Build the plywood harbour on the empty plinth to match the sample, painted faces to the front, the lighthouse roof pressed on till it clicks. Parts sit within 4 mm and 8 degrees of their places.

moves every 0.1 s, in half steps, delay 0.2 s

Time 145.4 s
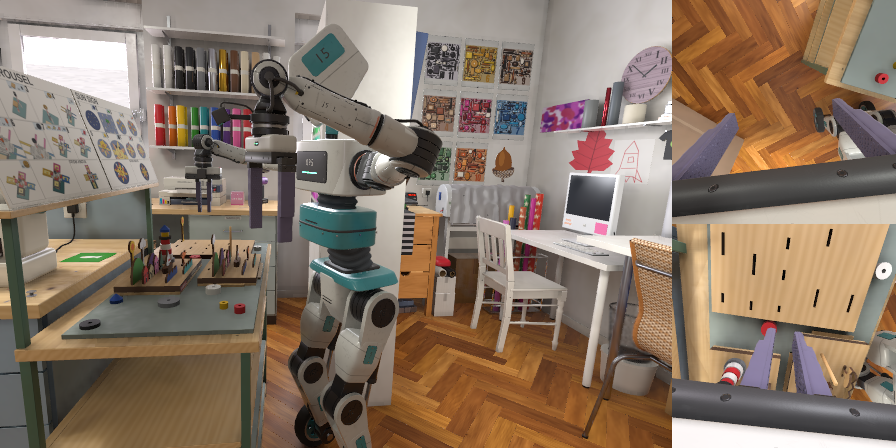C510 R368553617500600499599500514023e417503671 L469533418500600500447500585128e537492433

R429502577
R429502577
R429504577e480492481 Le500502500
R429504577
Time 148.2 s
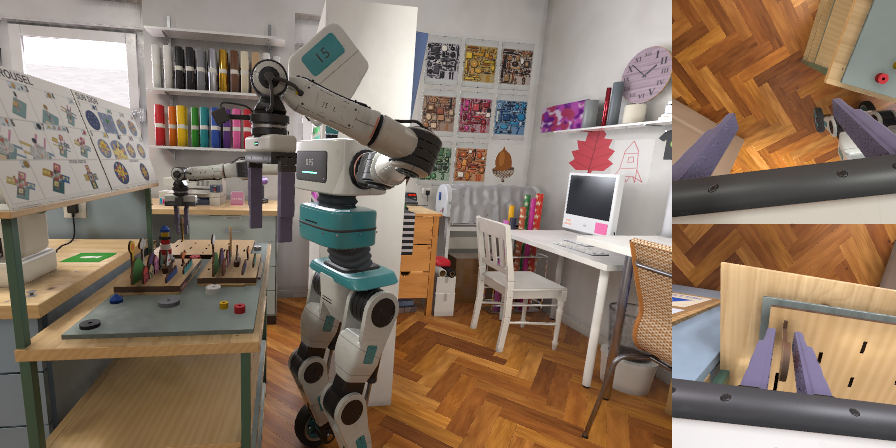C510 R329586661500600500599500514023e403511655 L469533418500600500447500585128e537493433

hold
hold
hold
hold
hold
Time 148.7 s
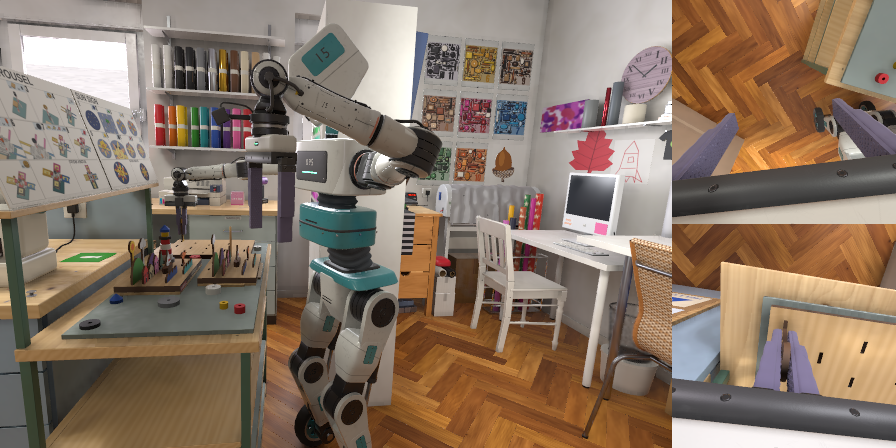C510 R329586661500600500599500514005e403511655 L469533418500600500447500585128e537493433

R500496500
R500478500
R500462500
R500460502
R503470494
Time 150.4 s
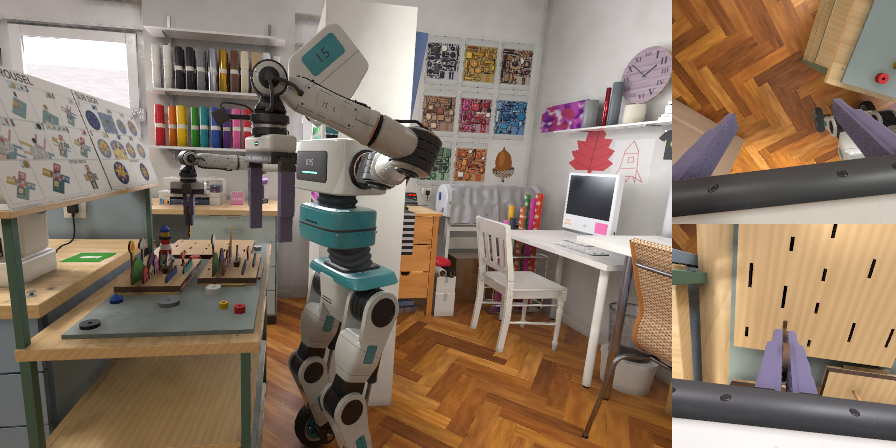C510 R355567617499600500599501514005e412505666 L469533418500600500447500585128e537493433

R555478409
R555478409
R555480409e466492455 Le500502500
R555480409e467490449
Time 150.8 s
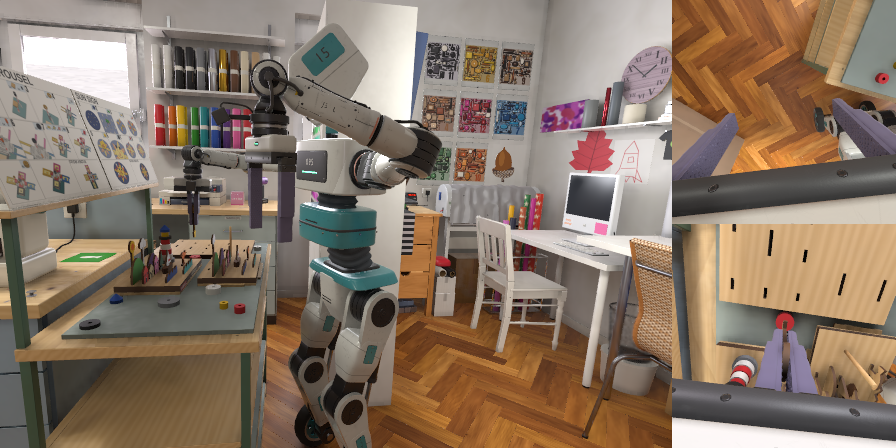C510 R368562597499600500599501514005e406505659 L469533418500600500447500585128e537493433

R555478409e464490438
R557478409
R555478409
R553484410
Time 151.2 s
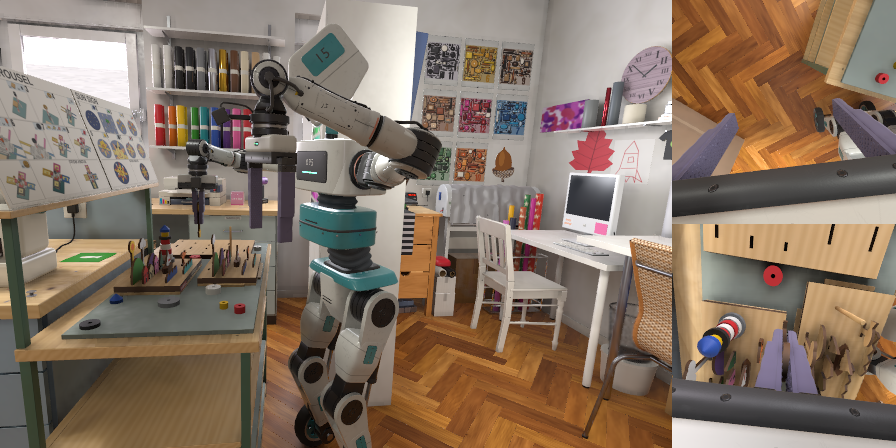C510 R380558577499600500599501514005e398503646 L469533418500600500447500585128e537493433

R545518423
R537558438
R529584454
R523590463
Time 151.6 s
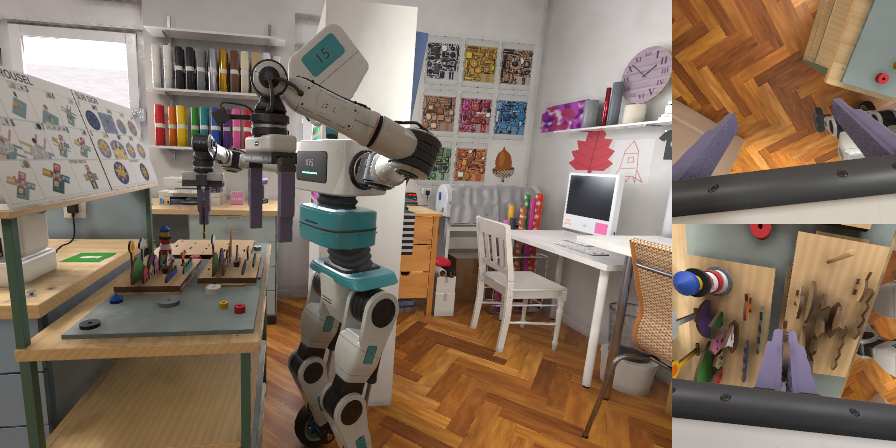C510 R391559558499600501599500514005e392504631 L469533418500600500447500585128e537493433

R515576476
R506554489e501518496
R500528498e500502498
Re500500502 Le500498500
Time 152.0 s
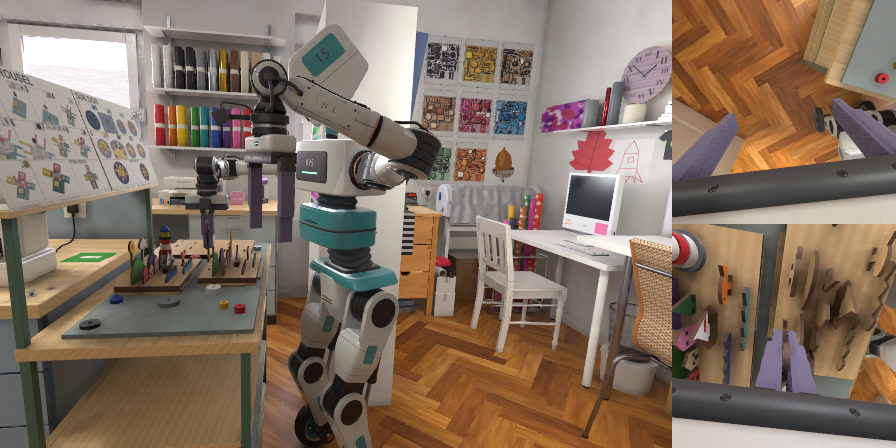C510 R395576551500600500599500514005e392511626 L468533418500600500447500585128e537493433

hold
hold
R500504500
R500510498
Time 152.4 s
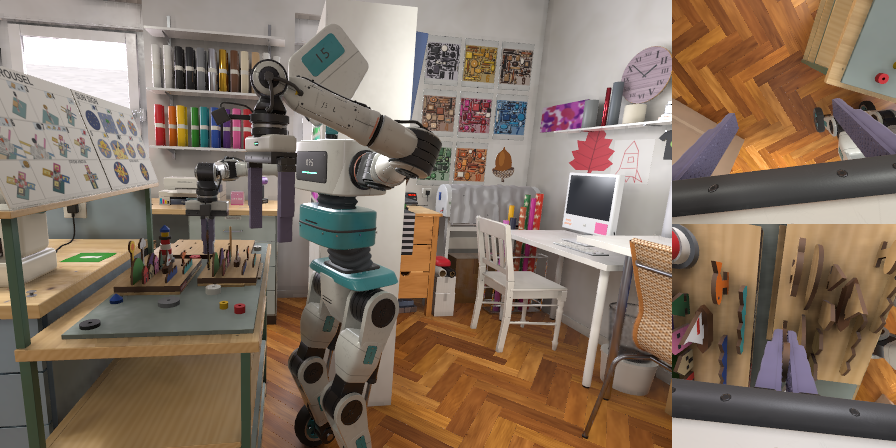C510 R395578551500600500599500514005e392511627 L468533418500600500447500585128e537493433

R500512500
R500510500
R500506500
hold
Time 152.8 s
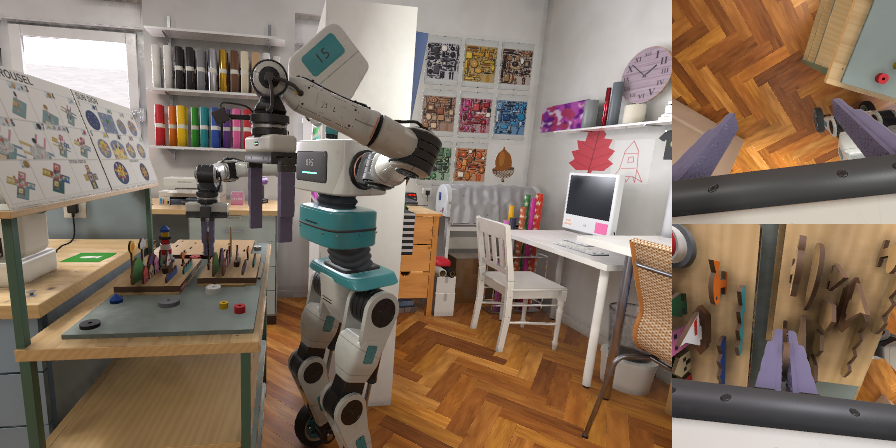C510 R395580551500600500599500514005e392512626 L468533418500600500447500585128e537493433

hold
R500510500
R500518500
R500516500
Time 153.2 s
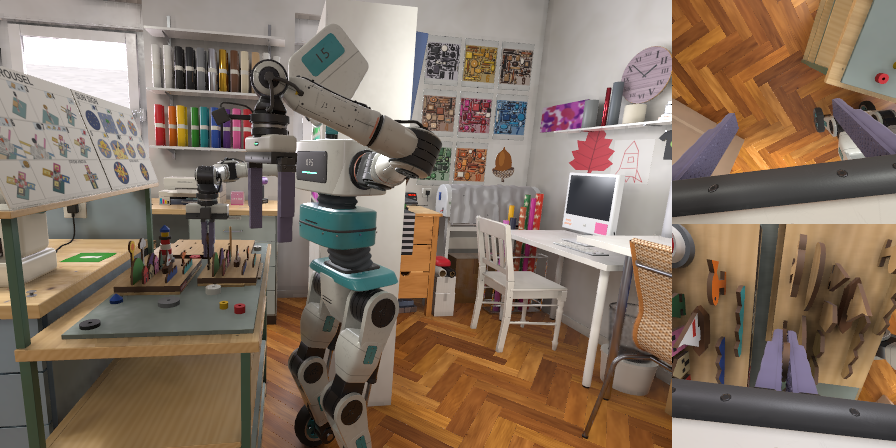C510 R395581551500600500599500514005e392512626 L469533418500600500447500585128e537493433

R500508500500500500510
R500504500
hold
hold
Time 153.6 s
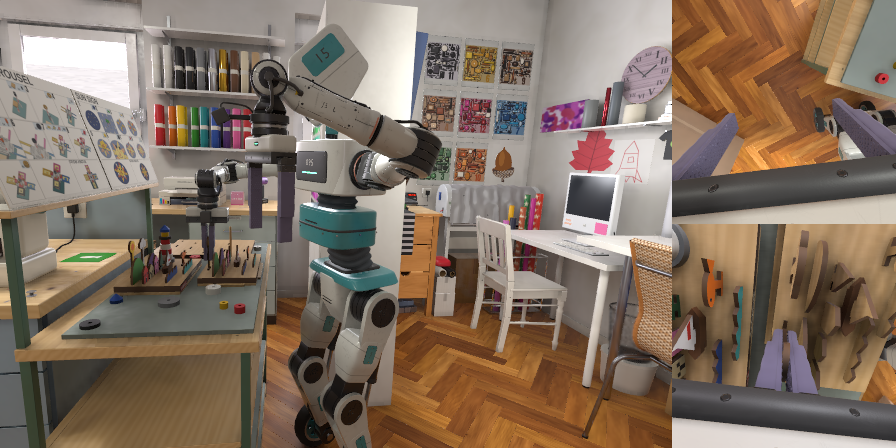C510 R395584551500600500599500514005e392513626 L469533418500600500447500585128e537493433

R500494500
R500470500
R498442500
R500420500
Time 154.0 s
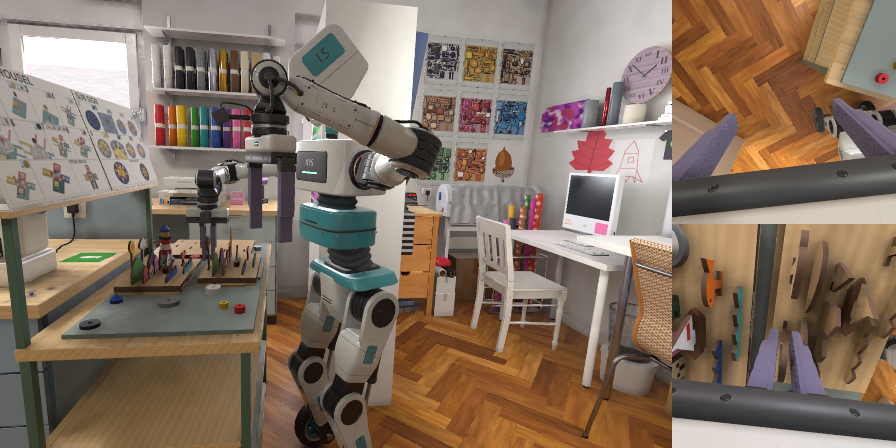C510 R395583551500600500599500514015e392512626 L468533418500600500447500585128e537493433

R500406500
R502398498
R503402490502498498540
R508436455502492498540
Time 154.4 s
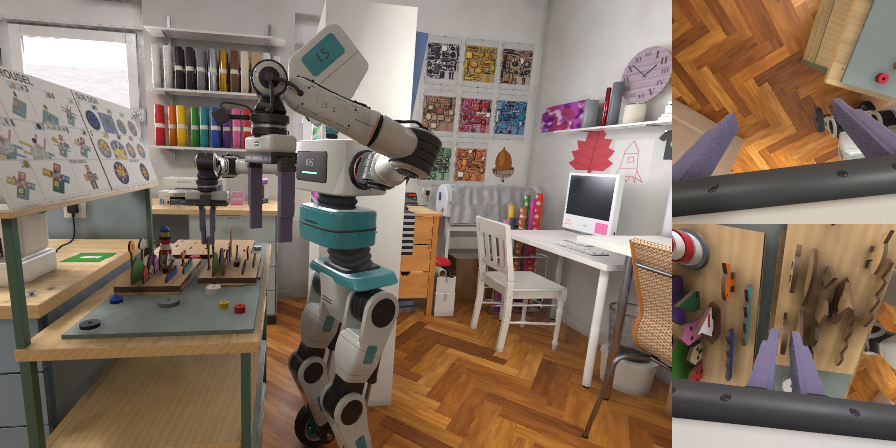C510 R395565551499600499599501514015e391504626 L469533418500600500447500585128e537493433

R514472417500488500540
R516492399500486500540e498484399
R519498396500484500540
R519500396500484502529
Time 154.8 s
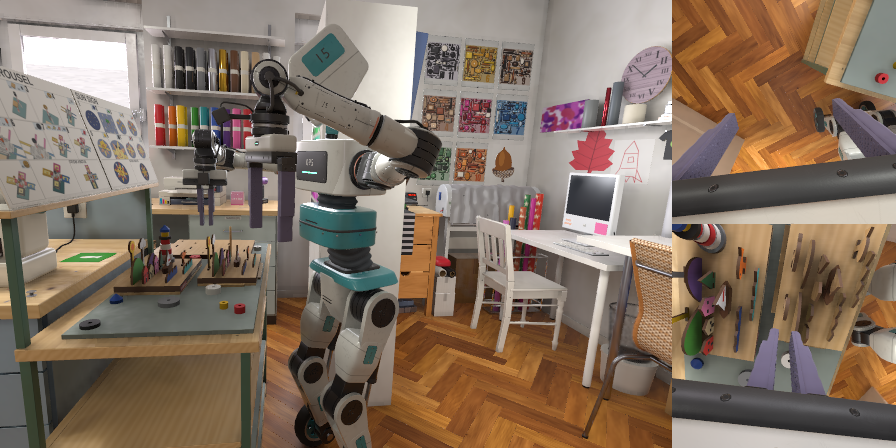C510 R397552539500600500598500520030e390499609 L468533418500600500447500585128e537493433

R519502396498484502500
R516502397498484500500
R516502403498486500500
R513502423498490502500
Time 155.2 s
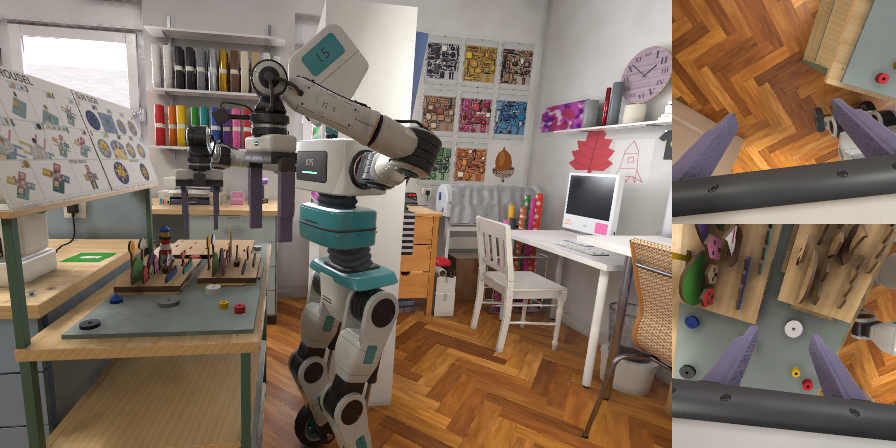C510 R401552516500600501595499532069e394498587 L469533418500600500447500585128e537493433

R507502448498492502500
R502500474
hold
hold
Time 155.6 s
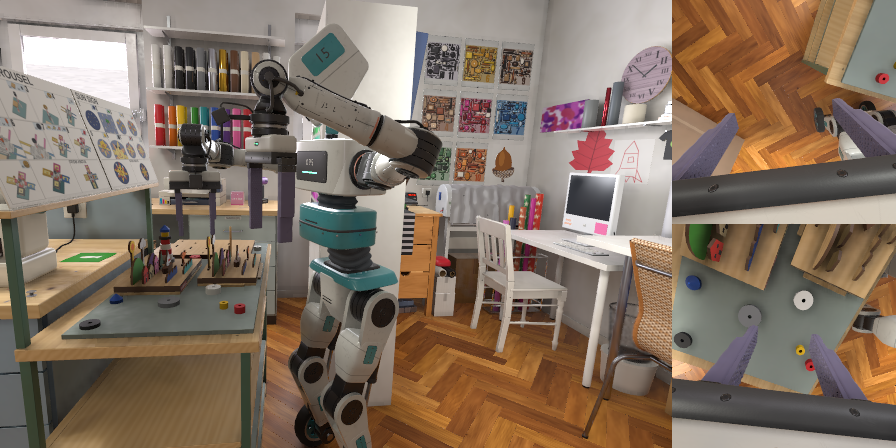C510 R404552502501600501592499539069e399497575 L469533418500600500447500585128e537493433

hold
B496500505
B486500518
B473499536
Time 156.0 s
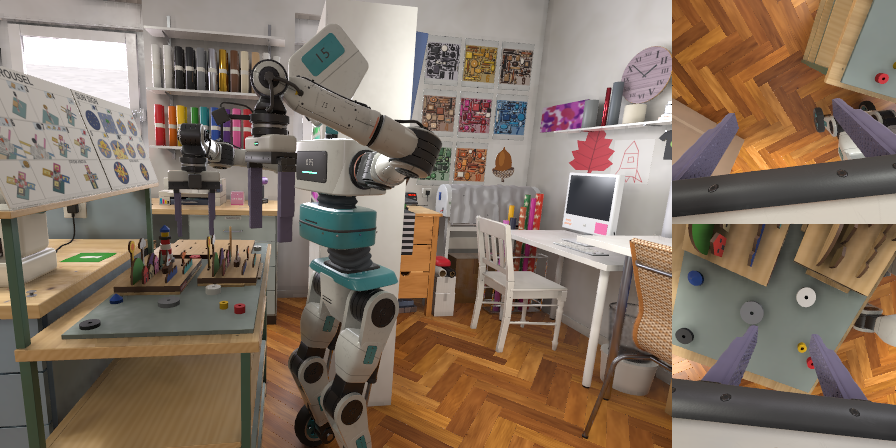C510 R404552501500600500592500539069e400497575 L469533418500600500447500585128e538493433

R508496501 L508498501 B461498551
L508498501 B455498559
R502498500 B455498559
L500500500 B461498552
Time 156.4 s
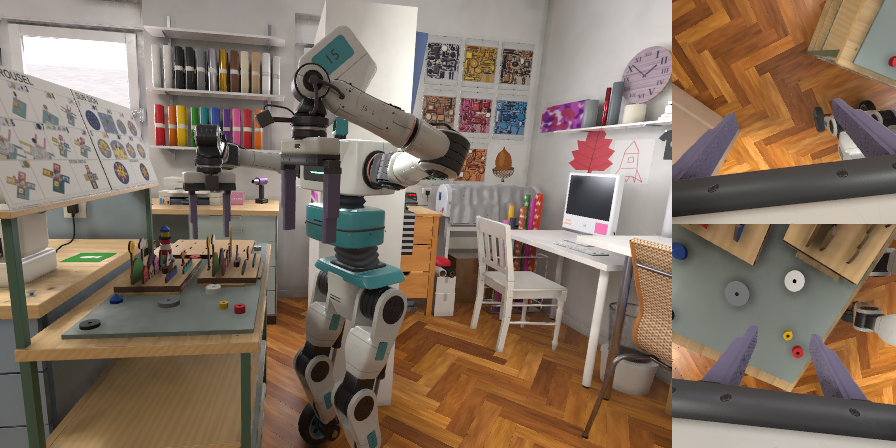C510 R423553496500600500587500550069e412497568 L498533421500600500437500578128e569493447

B471499538
L496500499 B485499520
B497499509
R494504499 L490502497 B502500513
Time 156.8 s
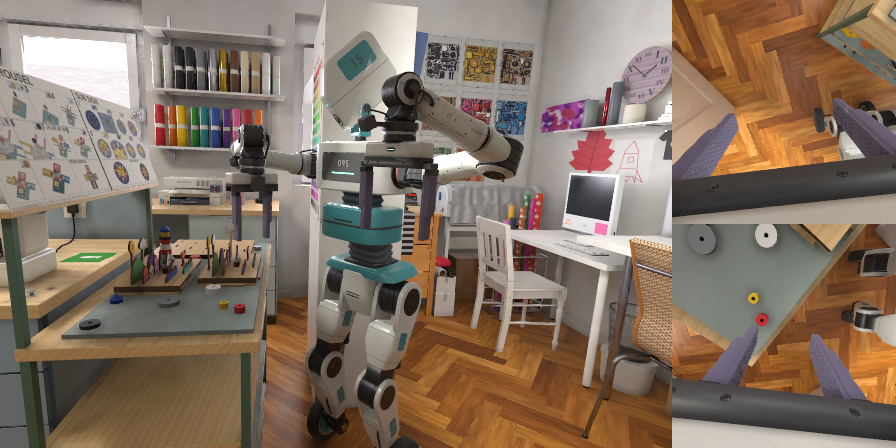C510 R447552494500600500579500562069e424497564 L532532431499600500427500568128e594493463

B502500526
L506500501 B500500540
R506498499 B499500552
L502500500 B499501562
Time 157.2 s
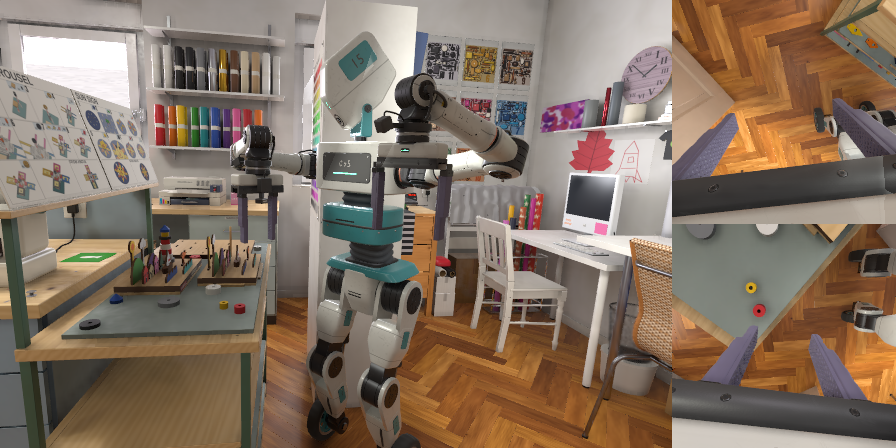C510 R452553489500600500575500566069e425497556 L540533430500600500423500564128e602493468

B500500568
B500500572
R500500500 L502500502 B500500573
B500500572
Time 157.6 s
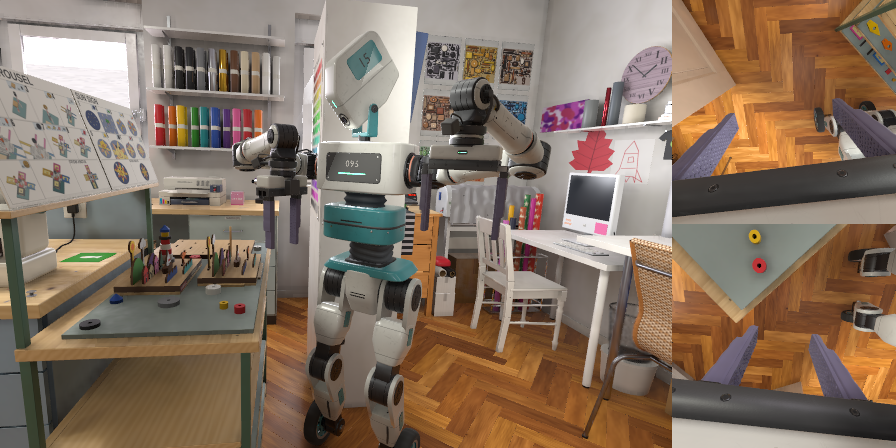C510 R473553475500600500561500579069e433497535 L570533435500600500412500548128e625493485

B500500568
B500500561
B500500552
L498498500 B500500541
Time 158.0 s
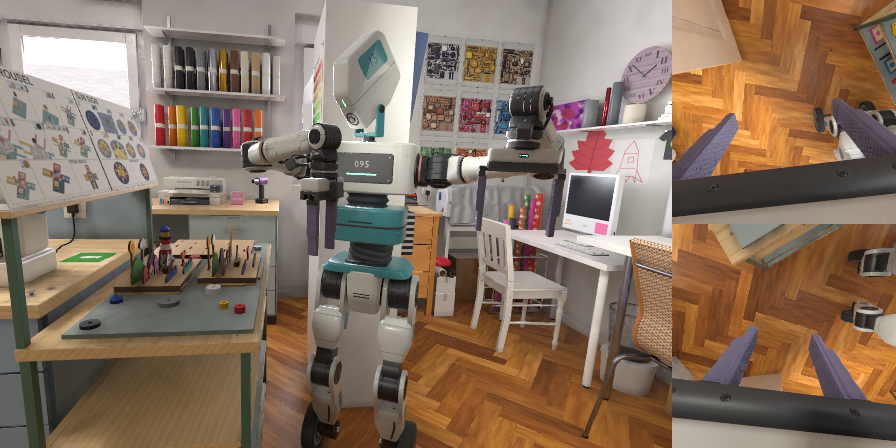C510 R498553465500600500542500591069e446497515 L602533447500600500404500528128e644493506

R498500500 B500500529
L498500498 B500500516
R496500499 L496500497 B502500504
B510500499
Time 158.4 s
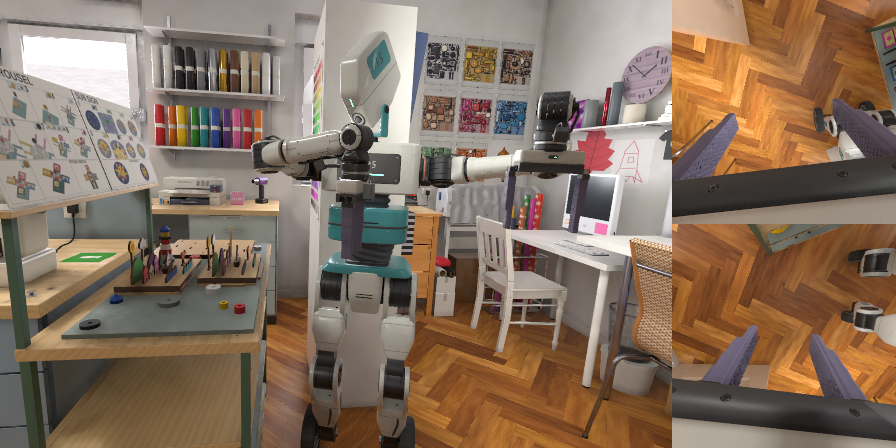C510 R511552462500600500532500595069e453497508 L617533456500600500401500517128e651493517

B521500499
B532500500
B542500500
B551500500
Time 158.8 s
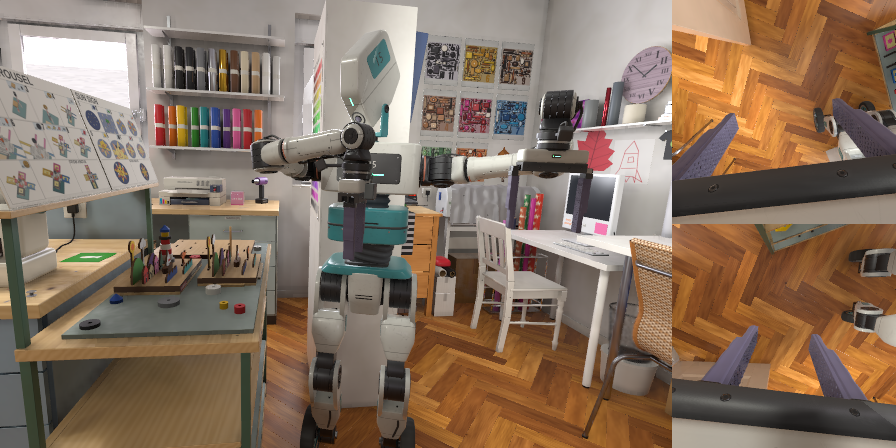C510 R510552456500600500532500595069e451497500 L616532450500600500401500517128e649493509

B557500500
B561500500
B564500500
B566500500
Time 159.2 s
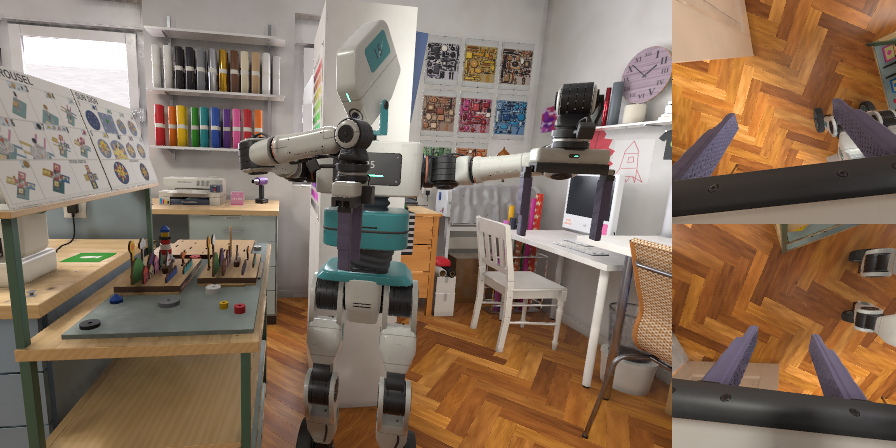C510 R506552433500600500532500595069e447497476 L612533427500600500401500517128e645493484

B565500500
B562500500
B557500500
B550500500
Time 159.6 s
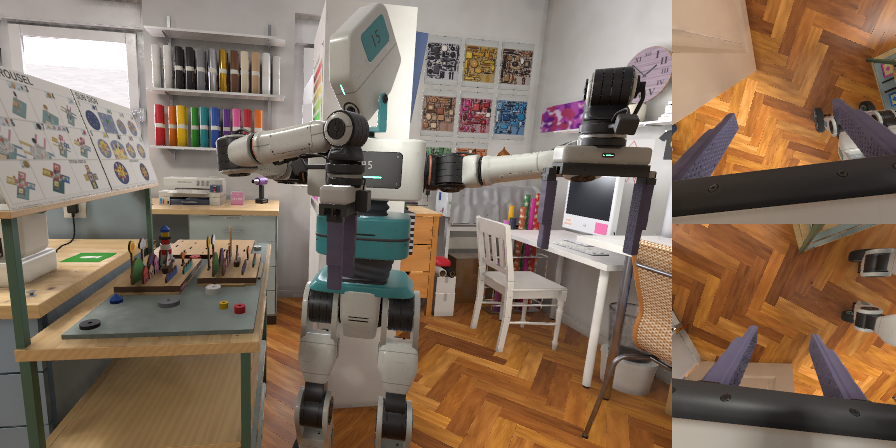C510 R501553405500600500532500595069e442497447 L607533398500600500401500517128e640493456

B542500500
B533500500
B523500500
B512500500
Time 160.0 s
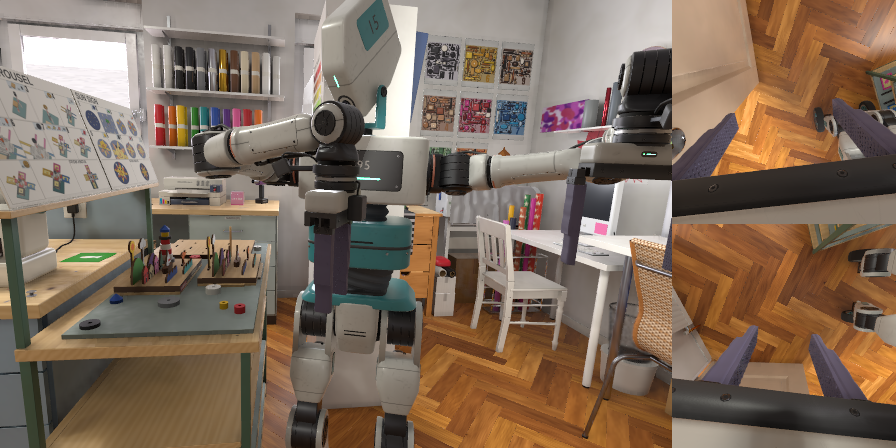C510 R498553384500600500532500595069e439497428 L603533377500600500401500517128e637493437

B503500498
B499500493
B499500486
B501500478
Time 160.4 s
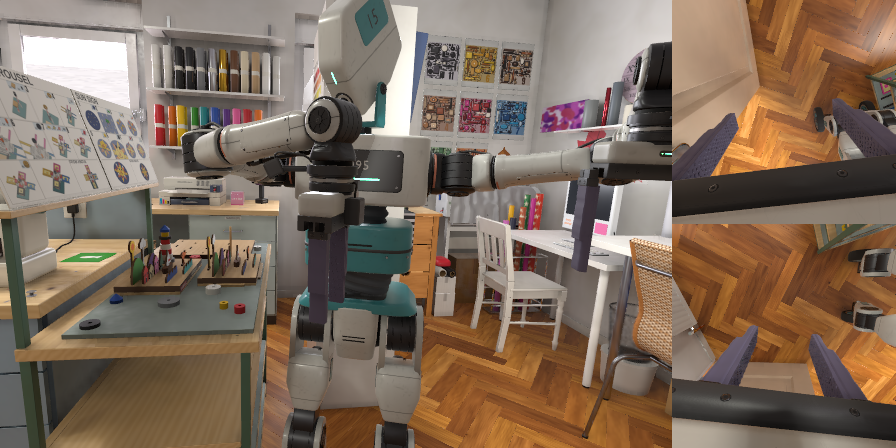C510 R497553380500600500532500595069e438497426 L602533373500600500401500517128e636493433

R498502500 B501500471
L498500498 B501500464
R498500502 L498500500 B500500457
B500500450
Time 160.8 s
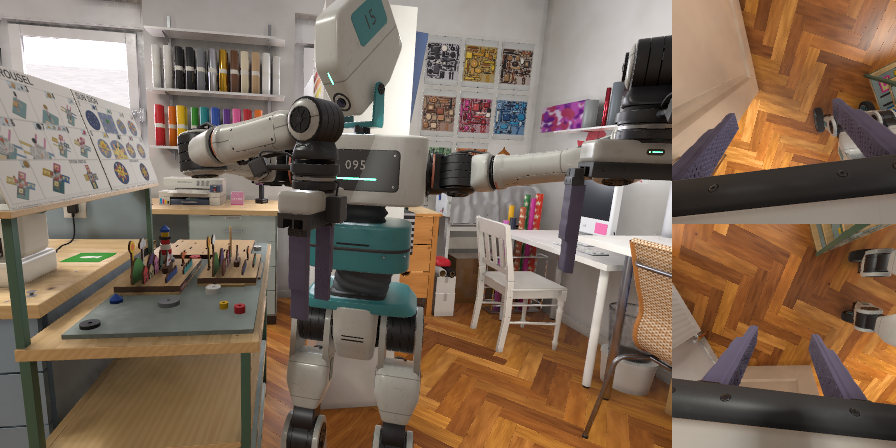C510 R487553382500600500539500592069e432497433 L592533367500600500403500524128e630493423

L498500500 B500500444
B500500439
B500500435
L498500500 B500500430
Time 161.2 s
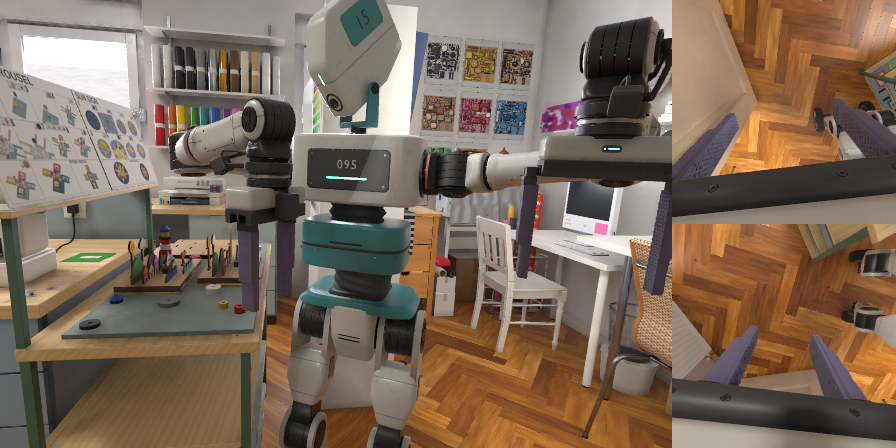C510 R468553388500600500553500585069e421497449 L569533357500600500408500540128e614493405

B500500426
R498500502 B500500423
B500500421
B500500419
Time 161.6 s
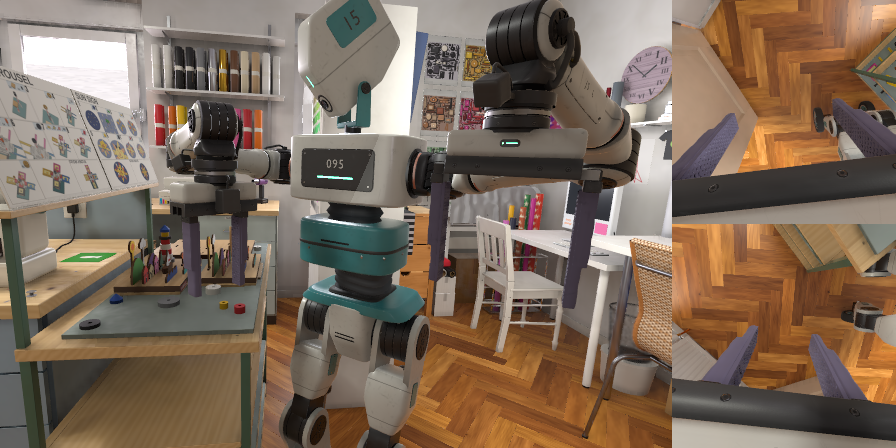C510 R444553402500600500570500571069e411497472 L536533349500600500419500559128e590493386

B500500418
B500500418
B500500419
B500500420
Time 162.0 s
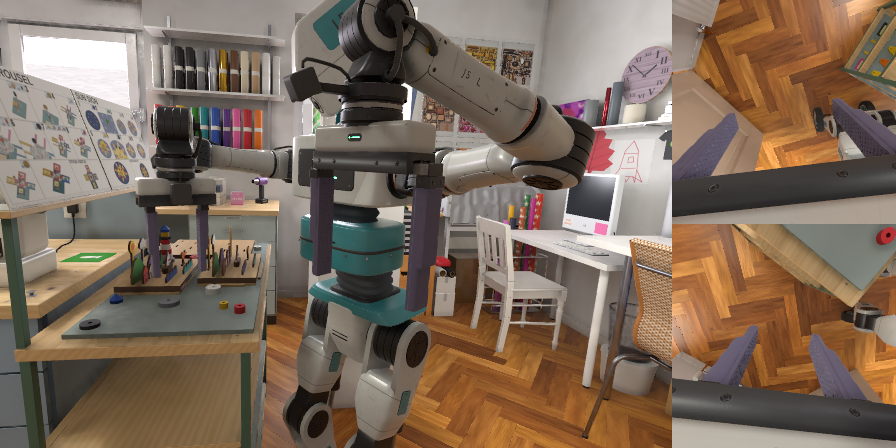C510 R422553423500600500586500551069e407497500 L497533349500600500436500577128e558493372

B500500421
B500500423
B500500427
B500500431
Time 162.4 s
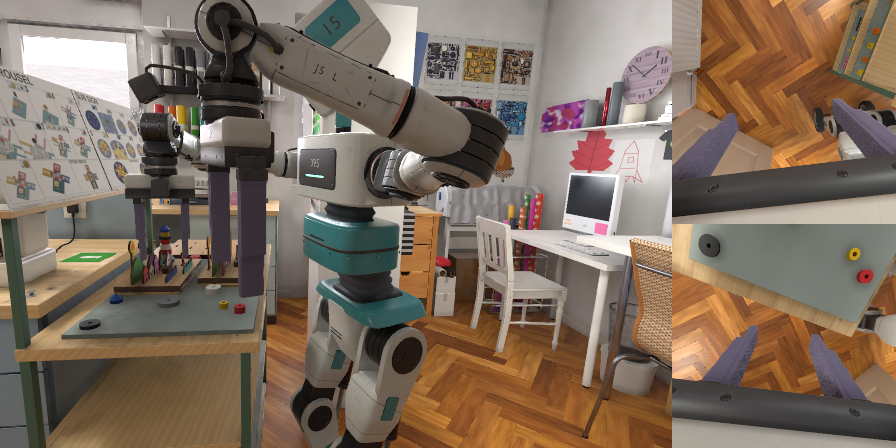C510 R405553449500600500596500529069e409497527 L460533359500600500457500590128e526493366

B500500435
B500500440
R500500498 B500500445
B500500451
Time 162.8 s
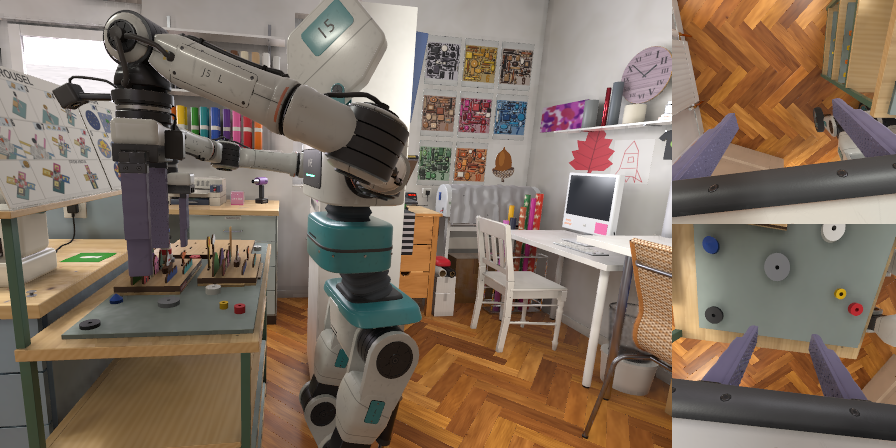C510 R396553474500600500600500508069e416497548 L431533374500600500476500597128e498493367

L502500498 B500500458
B500500465
B500500472
B500500479
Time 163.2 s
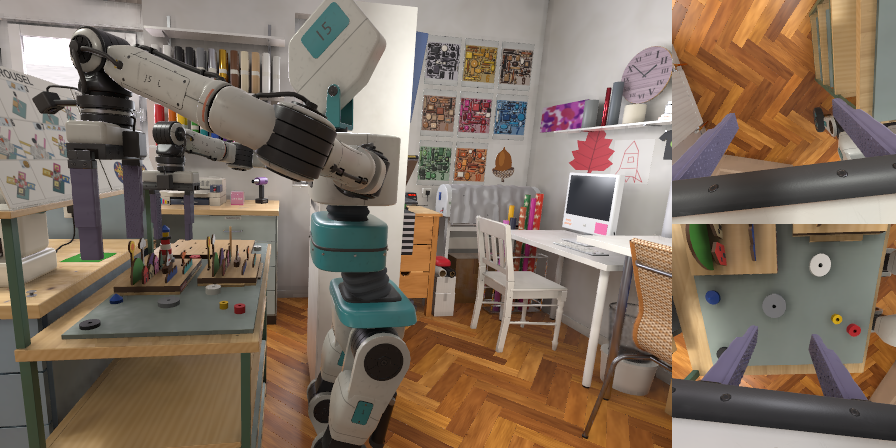C510 R393553492500600500600500494069e423497561 L414533388500600500491500600128e480493371

R500498498 B500500486
L502500498
R500500498
hold
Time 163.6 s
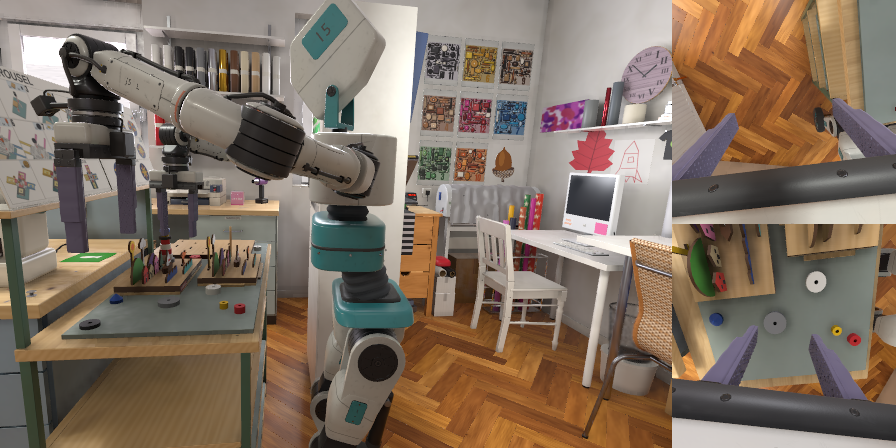C510 R393552499500600500599500488069e426497565 L408533394500600500496500600128e474493373

hold
hold
R499518496
R495542491
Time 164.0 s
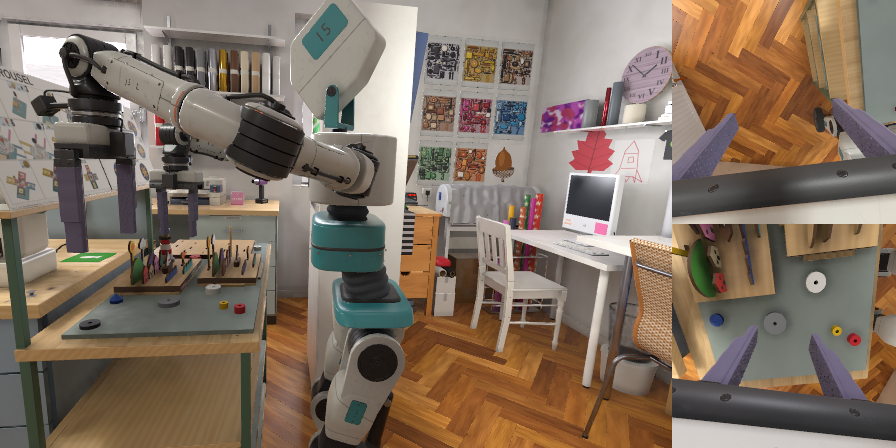C510 R393553498500600500599500488069e426497565 L408533394500600500496500600128e475493373

R490568486
R486586482
R487594480
R487596480
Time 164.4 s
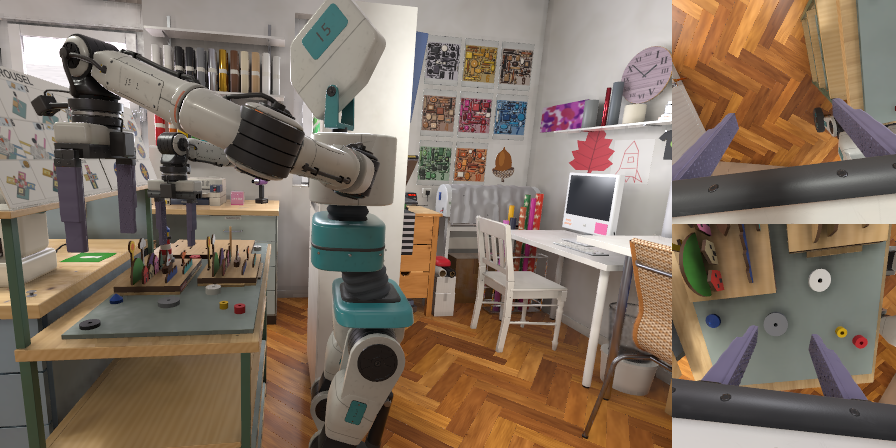C510 R392564496500600500599500488069e426504562 L408533394500600500496500600128e475493373

R486596482
R488590482
R491570489
R495546493
